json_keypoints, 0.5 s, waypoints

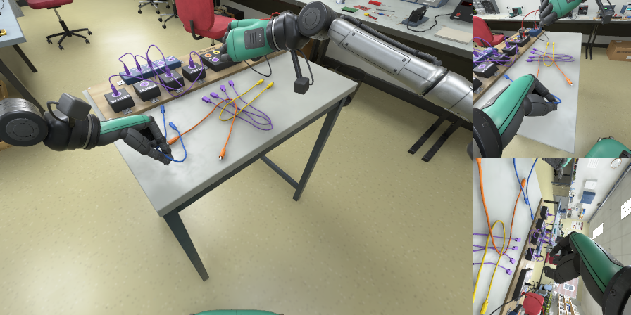R 691 6 154, 79 25 -56, -26 96 5, 13, tips 15 27 124, 15 68 126, 7 44 74, -10 40 66, -21 39 60. L 448 147 59, -16 -53 -83, -95 31 -1, 0, tips 11 -42 125, 17 -49 125, 6 -45 63, -10 -43 56, -22 -42 51. Base. Head 0 40. Camera 161 0 402, 64 0 -77, 0 -100 0
{"right": {"points": [596.2, -23.0, 221.5, 695.6, -9.6, 153.6, 686.8, 22.4, 155.2], "thumb": [14.7, 27.5, 123.9], "index": [15.0, 67.6, 125.6], "middle": [6.5, 43.8, 73.8], "ring": [-9.9, 40.4, 65.8], "little": [-21.5, 38.9, 59.7]}, "left": {"points": [466.5, 210.5, 159.3, 438.0, 150.1, 59.1, 457.0, 144.0, 59.3], "thumb": [11.2, -42.0, 125.1], "index": [17.0, -49.1, 124.9], "middle": [6.5, -44.9, 62.7], "ring": [-10.1, -43.4, 55.6], "little": [-22.0, -41.7, 50.7]}, "base": [0.0, 0.0, 0.000], "head": [0.000, 0.697]}

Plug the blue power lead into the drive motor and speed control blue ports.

{"right": {"points": [595.8, -22.9, 222.4, 695.0, -10.1, 154.0, 686.3, 22.8, 155.9], "thumb": [14.6, 27.6, 123.9], "index": [14.8, 67.7, 125.5], "middle": [6.5, 43.8, 73.7], "ring": [-10.0, 39.5, 64.5], "little": [-20.6, 38.9, 58.8]}, "left": {"points": [456.8, 205.1, 133.2, 424.2, 146.8, 33.1, 442.8, 139.4, 33.3], "thumb": [16.9, -63.0, 117.6], "index": [20.1, -31.3, 117.3], "middle": [6.5, -44.4, 63.0], "ring": [-10.0, -43.0, 55.6], "little": [-21.1, -40.5, 51.9]}, "base": [-0.3, 0.4, -0.001], "head": [0.003, 0.695]}
